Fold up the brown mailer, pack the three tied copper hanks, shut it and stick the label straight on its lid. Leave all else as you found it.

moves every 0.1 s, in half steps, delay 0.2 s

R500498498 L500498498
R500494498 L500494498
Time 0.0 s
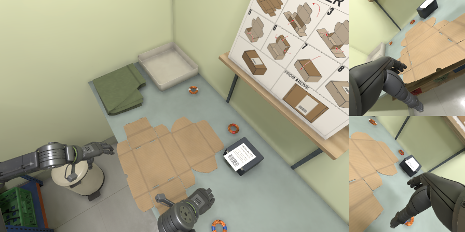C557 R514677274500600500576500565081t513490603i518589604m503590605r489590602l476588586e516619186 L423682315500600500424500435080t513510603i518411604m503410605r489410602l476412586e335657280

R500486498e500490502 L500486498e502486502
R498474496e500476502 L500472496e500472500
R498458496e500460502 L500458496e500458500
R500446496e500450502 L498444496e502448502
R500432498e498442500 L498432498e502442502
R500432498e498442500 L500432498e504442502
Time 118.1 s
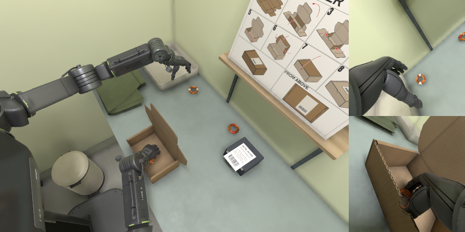C557 R467708328501600502544498590060t513501605i518573605m503574606r489567602l477569592e468662231 L505663412503600501414503450078t513506604i518415606m503416605r489415602l477417588e414628373

hold
R500492498t500501500
R500456498e518482506
R498418498e530470507
R494388495
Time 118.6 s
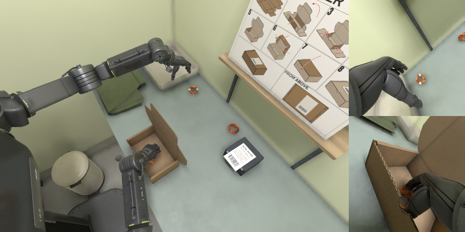C557 R467707328501600502544498590069t512498604i518580605m503580606r489580602l477580590e469662231 L505663412503600501414503450078t513506604i518415606m503416605r489415602l477417588e414629373

R495380488t500497500i500503500m500503499r500504500l499504498e544448506
R514394453t500496500i500504500m500504499r500505500l499505498e561426473
R538412417500502500500m500503500e573406430
R559428387500504500500e564410395
R566432375498506502500e543422379
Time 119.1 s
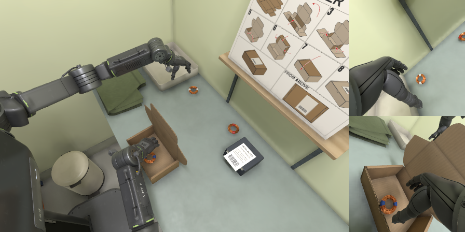C557 R469685322502600503544497590077t512495604i518584605m503584605r489584602l476583588e480649227 L505663412503600501414503450078t513506604i518415606m503416605r489415602l477417588e414628374

R566434373498506502500e524432372
R566434375498506502500
R566434375500506500500
R566434375500506500500
R568434374500506500500
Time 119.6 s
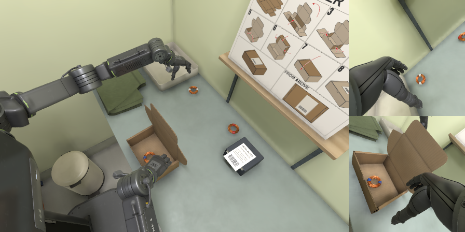C557 R482671296501600502548497588077t512494604i518584605m503584605r489585602l476584588e484634200 L505662412503600501413503450078t513506604i518415606m503416605r489415602l477417588e414629374

R563438381498506500500
R544454416
R522474454
R507490485
hold
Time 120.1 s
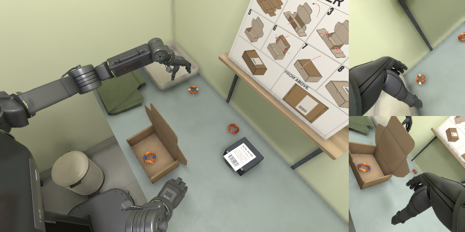C557 R493660275501600502550497586077t512494604i518584605m503584605r489585602l476584588e478623179 L505662412503600501414503450078t513506604i518415606m503416605r489415602l477417588e414629374

hold
hold
R498502498 L496502498
R498514498e502512502 L496514498e504508500
R498532500e502528502 L498530500e504524500
R498550500e502546502 L498548500e504542498
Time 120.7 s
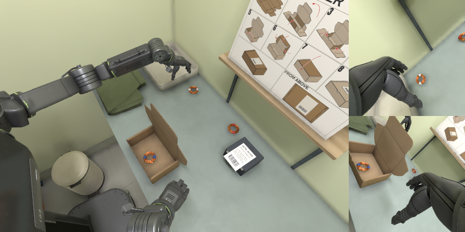C557 R494660275501600502551498586077t512494604i518584605m503584605r489585602l476584588e478623178 L505663412503600501413503450078t513506604i518415606m503416605r489415602l477417588e414629374

R498560500e500556502 L498560500e506552497
R498558500e500554500 L498558498e504552496
R498554500e500554502 L496554498e504550496
R498546500e500548502 L496546498e504546496
R498540500e502544502 L496540500e506542497
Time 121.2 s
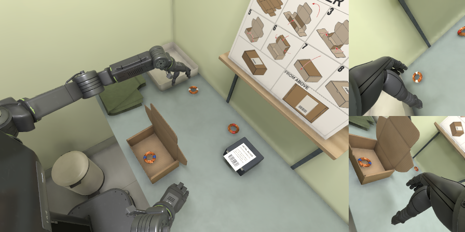C557 R494671275501600502551498586077t512494604i518584605m503584605r489585602l476584588e478633178 L505674412503600501413503450078t513506604i518415606m503416605r489415602l477417588e413639374

R498540500e502542500 L498540498e506540499
R498544498e502546500 L498544500e506544499
R498542498e502550500 L498542500e504546498
R498532500e502544502 L496532500e504540498
Le504524500
